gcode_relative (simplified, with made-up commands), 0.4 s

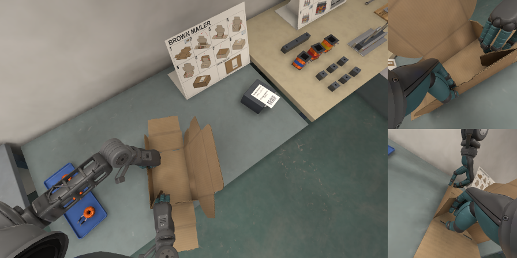R 148 134 817, 26 18 -95, 77 55 32, 24, tips 15 27 124, 21 66 125, 4 67 125, -12 67 122. L 264 252 841, -11 17 -98, -58 79 21, 0, tips 15 -31 123, 20 -42 123, 3 -44 123, -12 -44 121. Base. Head 26 69. Camera 211 25 1639, 33 16 -93, 44 -90 0

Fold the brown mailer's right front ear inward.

T1 G91 G1 X0.7 Y1.1 Z0.3 A-0.2 B0.2 C0.0 S25.1
T1 M100 (index) 0.9 1.4 -0.1
